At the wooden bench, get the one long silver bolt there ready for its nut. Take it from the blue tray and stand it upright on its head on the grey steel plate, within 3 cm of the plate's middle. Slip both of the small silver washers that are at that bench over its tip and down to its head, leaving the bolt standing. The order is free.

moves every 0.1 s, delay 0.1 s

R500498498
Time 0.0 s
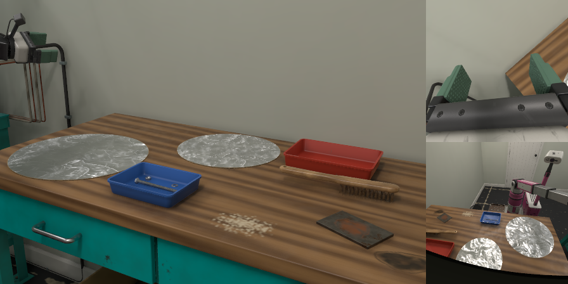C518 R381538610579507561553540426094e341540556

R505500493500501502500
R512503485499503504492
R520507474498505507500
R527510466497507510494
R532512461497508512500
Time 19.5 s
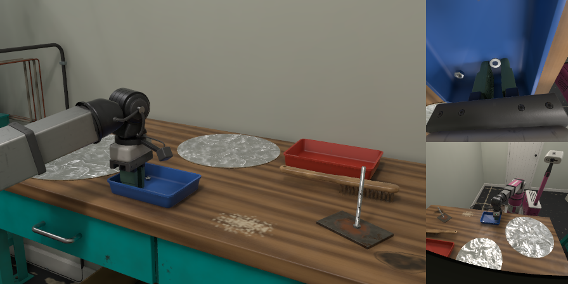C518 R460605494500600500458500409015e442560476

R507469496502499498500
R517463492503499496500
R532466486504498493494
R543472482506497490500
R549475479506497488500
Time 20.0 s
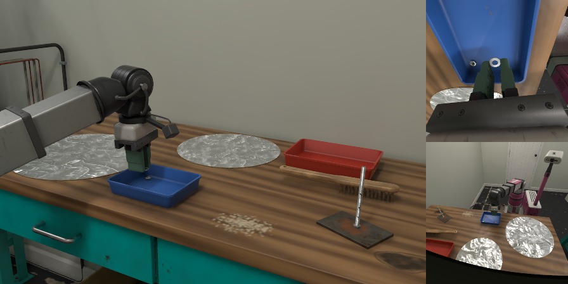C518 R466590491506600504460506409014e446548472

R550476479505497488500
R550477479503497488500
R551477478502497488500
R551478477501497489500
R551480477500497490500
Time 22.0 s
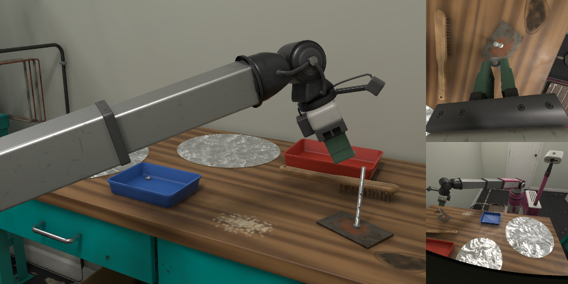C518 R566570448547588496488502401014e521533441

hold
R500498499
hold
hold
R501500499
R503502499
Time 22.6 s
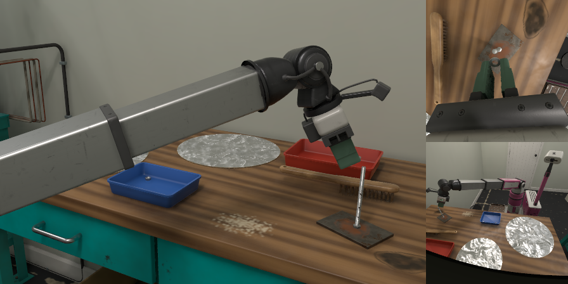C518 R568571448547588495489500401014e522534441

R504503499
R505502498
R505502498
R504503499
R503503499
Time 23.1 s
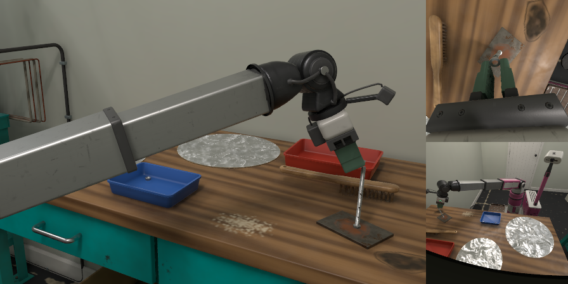C518 R570573448547588495489500401014e525536441

hold
R500501498
hold
R500501499
hold
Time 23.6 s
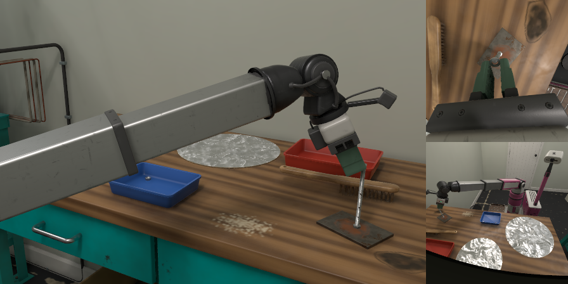C518 R571575447547588495489500401014e525537440

R500500499
R499500499
R499501499
R500499499
hold
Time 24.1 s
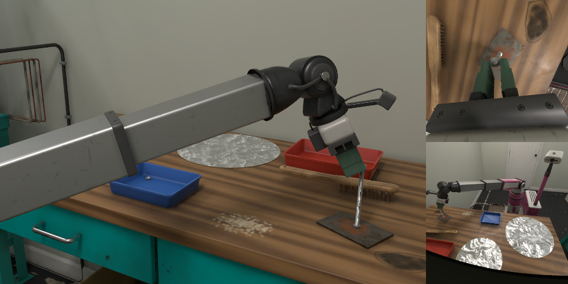C518 R571575447547588495489500401014e525538441

R500498499
hold
hold
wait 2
R501498499
R502498499
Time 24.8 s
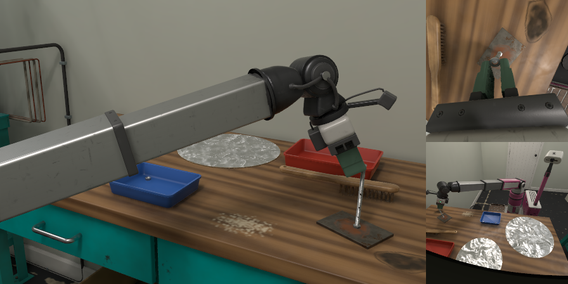C518 R571575448547588495489500401014e525538441

R502498499500500501500
R501498499501500508500
R500497499502500516500
R500496499503500520500
R499497499503500520500
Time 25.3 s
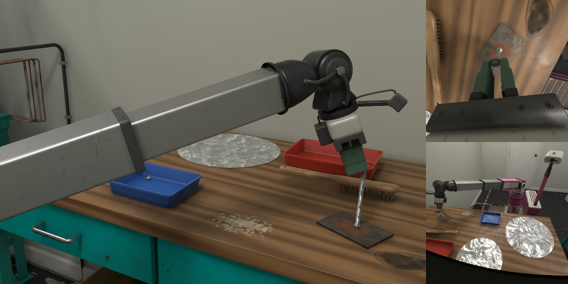C518 R572575448533594496489500401014e531535440

R499498499502500520500
R499498499502500519500
R499498499502500512500
hold
hold
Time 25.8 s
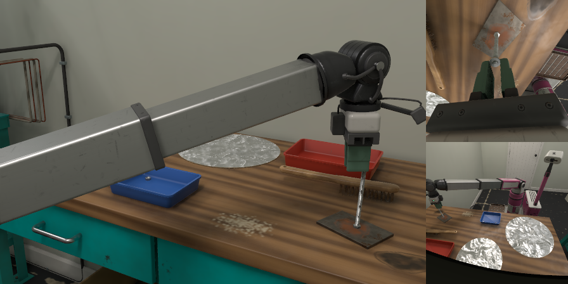C518 R571574448504600500489500401014e546531439

R500499499
R500499499500500500500
R500502499500500503500
R499505499500500505500
R499509499
R499513499
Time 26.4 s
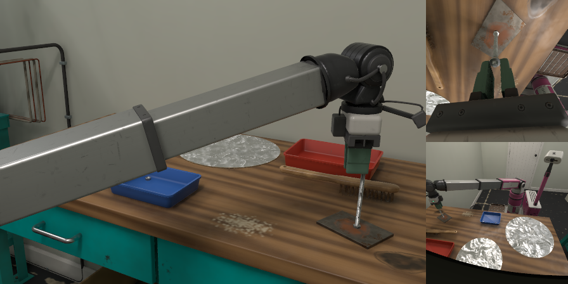C518 R571576448501600500489500401014e547532439

R499516499
R499516499
R500514499
R500512499
R500508499
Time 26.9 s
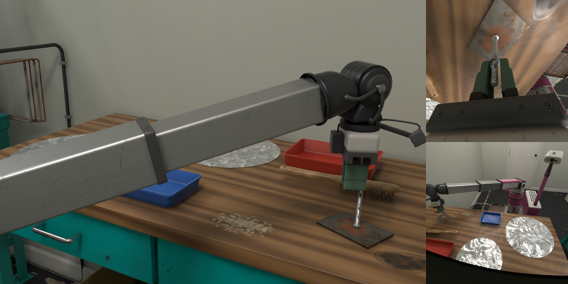C518 R571584447500600500489500401014e547540439

R500504499500500500514
hold
hold
hold
hold
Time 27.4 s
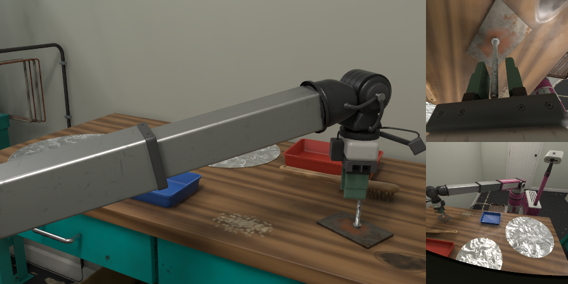C518 R571587447500600500489500401028e547543439

hold
R492490500
R484481501
R475473504501500498500
R470471507502499496500
R464475514503499491500
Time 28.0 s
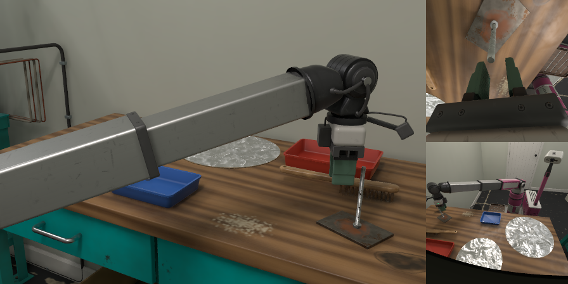C518 R563579449502600501489501401028e541537439

R461483522504498486491
R458494526505497483500
R457502527506497482500
R456507527506496483500
R455509527506496485500
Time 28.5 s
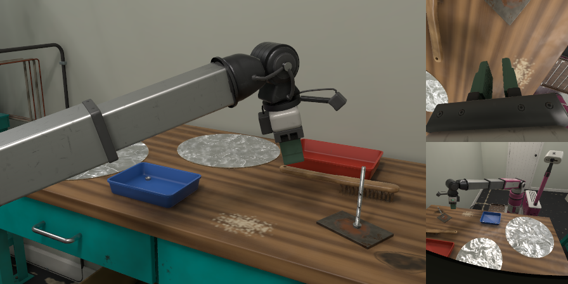C518 R542575461528595509495511401019e510533445

R454510526504496488500
R453510526502495491500
R453510527500495495500
R453511526498495498500
R452511525496495501500
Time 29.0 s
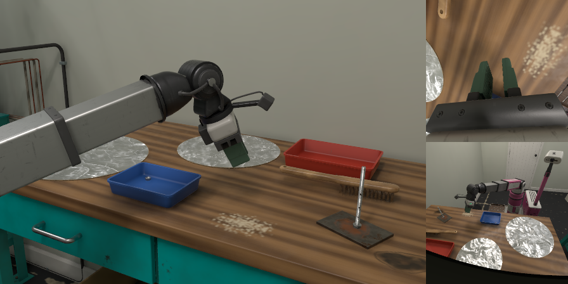C518 R517581476543589516506515401019e478543454

R452511524495495503500
R456514523494495504500
R461517520494496504500
R468518516494497504500
R474517512495497504500
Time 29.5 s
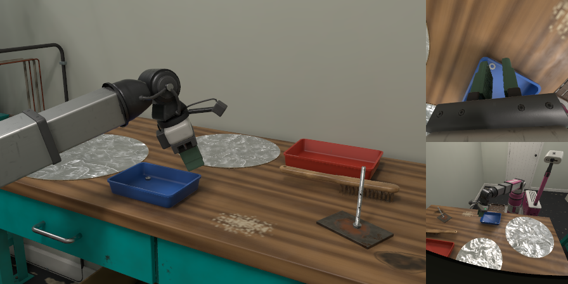C518 R494589488538592510513505401019e458549467

R482514508496498503500
R487510505497499502500
R494505502
hold
hold
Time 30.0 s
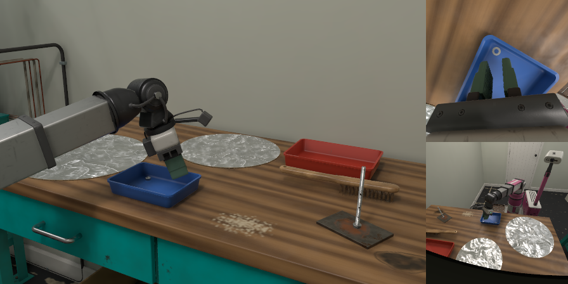C518 R487595492534594505516500401019e451554473

R500498499
R500499499500500501500
R499502499499499507500
R499505499498499514500
R499506499497499518500
R499508499497499518500
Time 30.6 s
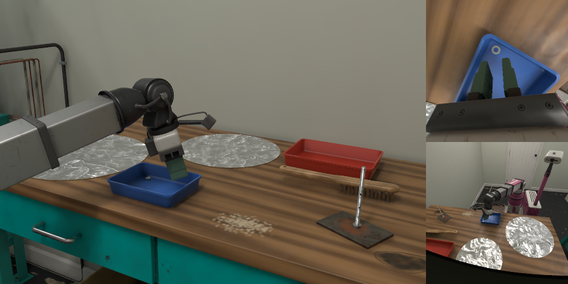C518 R486596492524597504516500401019e456554473

R499510499498499515500
R500511499498499512500
R501510499499500507500
R503508499
R502504499
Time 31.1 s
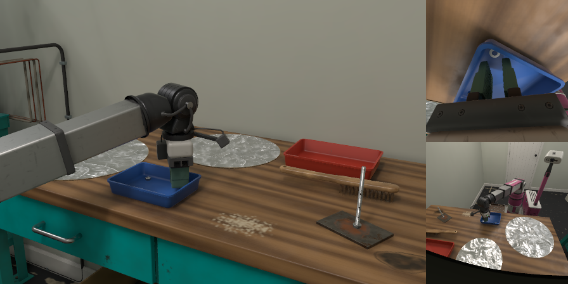C518 R486602492500600500518500402019e467558476

R502502499
R501502499
R500502499
R499501499
hold
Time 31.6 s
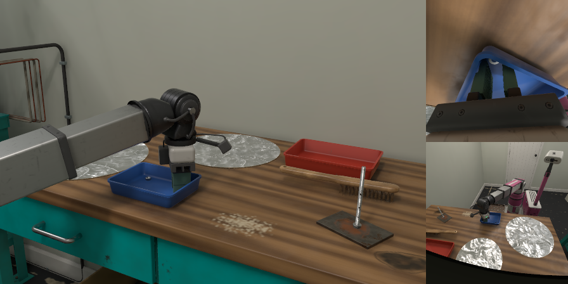C518 R487605492500600500517500402019e468560476

hold
R500500499500500500497
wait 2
R500500500500500500497
hold
R500500499500500500497
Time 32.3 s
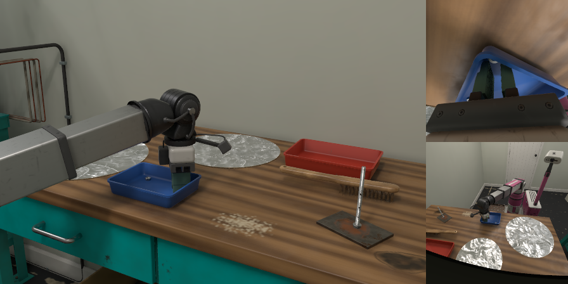C518 R487605492500600500517500402015e468560476

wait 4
R500498499
R499497499
R495497498
R491498497
R493499498
R497499499500500500507
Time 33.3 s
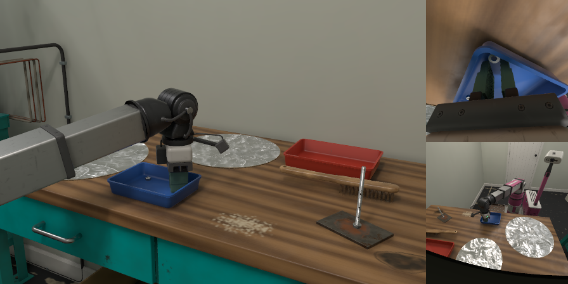C518 R485605491500600500518500402014e466560475

hold
hold
hold
hold
R504498499
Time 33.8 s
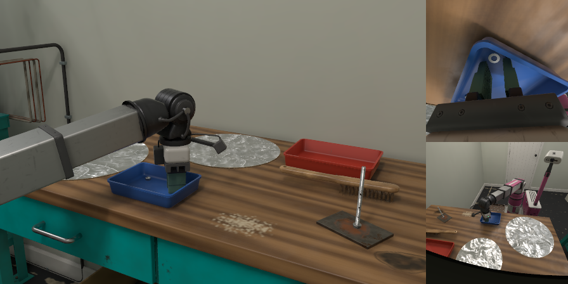C518 R484605491500600500518500402021e465560475

R507499500
hold
R502500500
R500500499500500500497
hold
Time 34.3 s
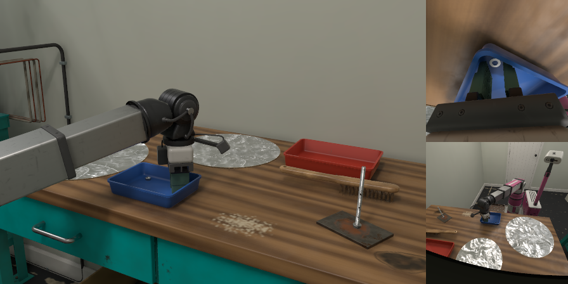C518 R486605492500600500518500402021e467560476

hold
R500500499500500500497
hold
R500500499500500500497
hold
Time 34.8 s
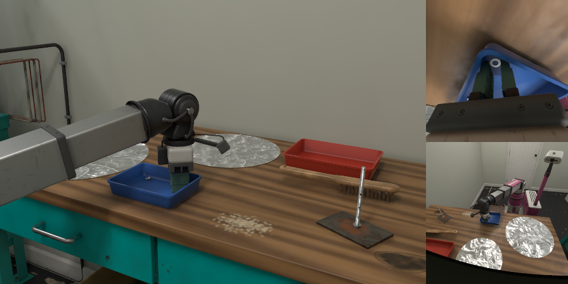C518 R486605492500600500518500402015e467560476

hold
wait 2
R499490498500500500494
R499479498
R506467494502501497494
R515462489503502495500
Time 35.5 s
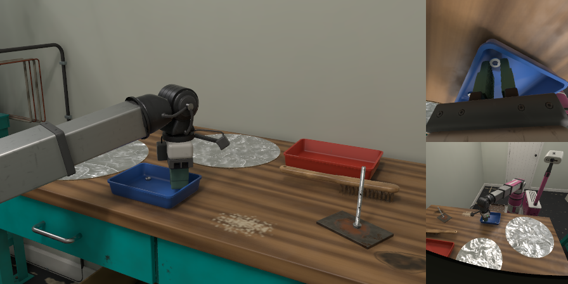C518 R486601491500600500518500402014e467556476

R528463483505503491500
R540468479507504488500
R546470475507504486500
R546471475506504486500
R546472474505504487500
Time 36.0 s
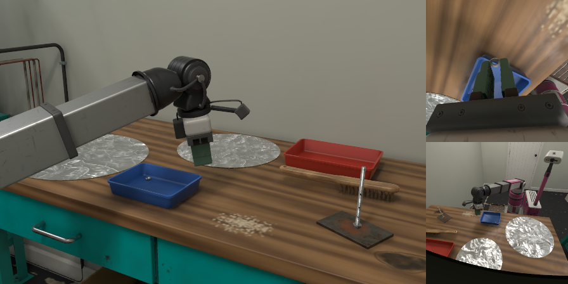C518 R502583483517598509513507401014e474542464

R548475473504505488500
R549477473502505489500
R548479472501505490500
R549483471500504492500
R549486471498504494500
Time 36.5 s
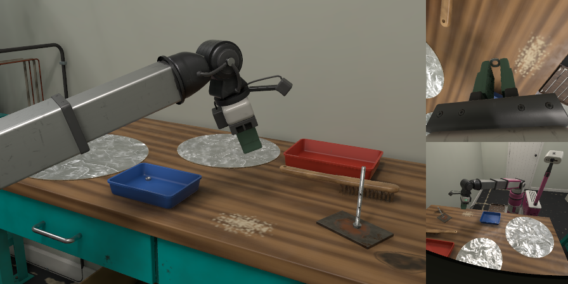C518 R528571469538592513506511401014e488533451

R550489470497505495500
R549491470496505496500
R546494472496504497500
R543497474496504498500
R536503480497503499500
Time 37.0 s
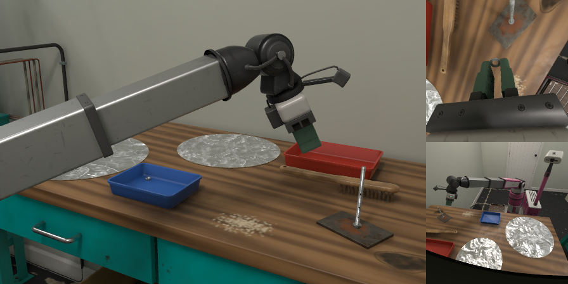C518 R554566454546589505499506400014e509530442

R529509485497502499500
R520511491497501500500
R514510494498501500500
R507505497
hold
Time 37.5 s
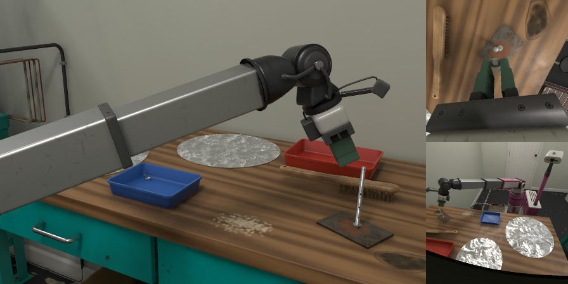C518 R568571448547588498496500400014e522534439

hold
hold
R501500499
R503502498
R504503498
R504503499
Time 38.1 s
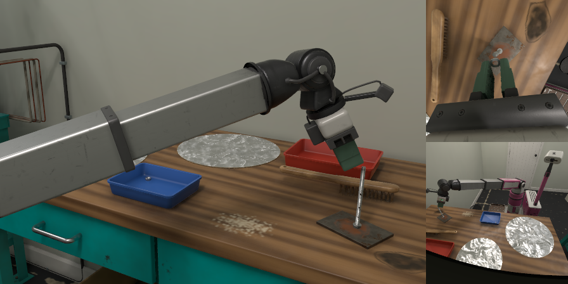C518 R569572447547588498495500400014e523535439

R504503499
R504502499
R502501499
R500501499
R500501499
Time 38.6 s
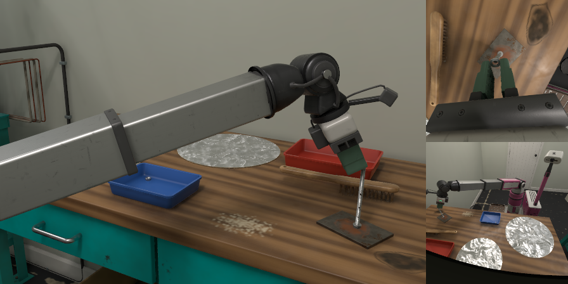C518 R571574447547588498496500400014e525536439

R500501499
hold
R499500499
R500500499
R500501499
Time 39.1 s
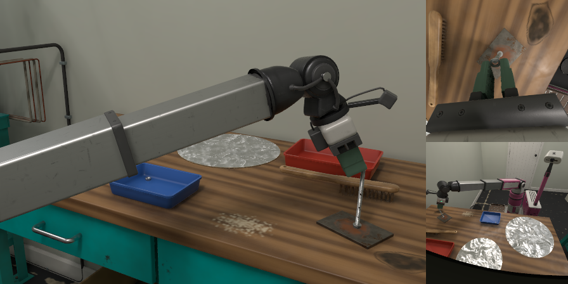C518 R571575447547588498496500400014e525537439

R500499499
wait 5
R500498499
R501498499
R502498499
R503498499500500502500
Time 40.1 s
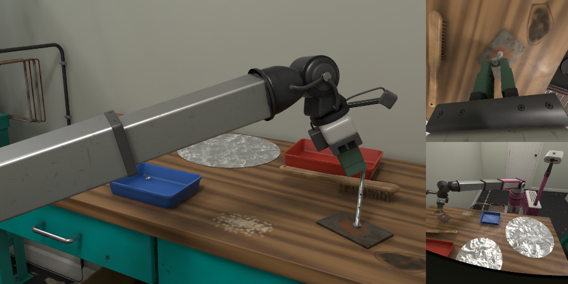C518 R571575447547588498496500400014e525537439

R501497499500500508500
R500497499500500516500
R499497499501500520500
R500497499501500520500
R499498499501500520500
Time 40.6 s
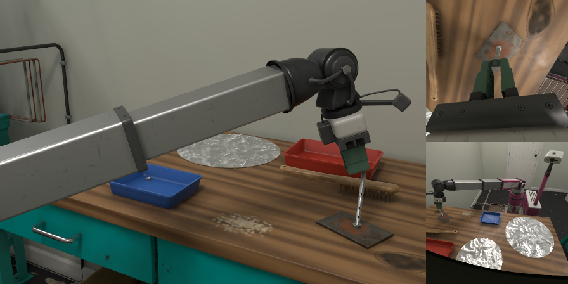C518 R572574447529596499495500400014e534533439

R499499499501500519500
R499499499501500512500
hold
hold
R500498499500500500500
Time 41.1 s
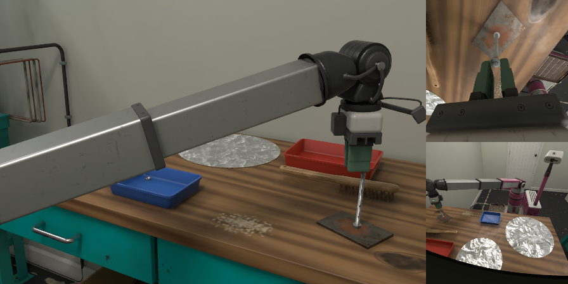C518 R571574447504600500496500400014e546531439

R500499499
R499501499500500503500
R499504499500500504500
R500509499501500503500
R499513499
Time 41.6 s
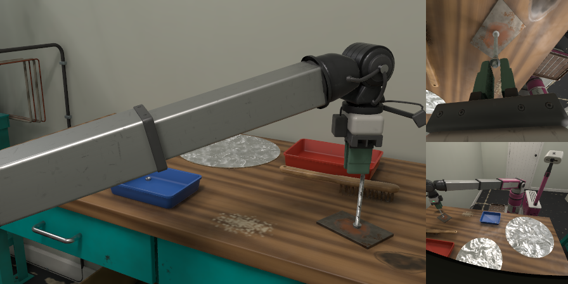C518 R571576447501600500496500400014e547532439

R499516499
R499516499
R500515499
R500512499
R500507499
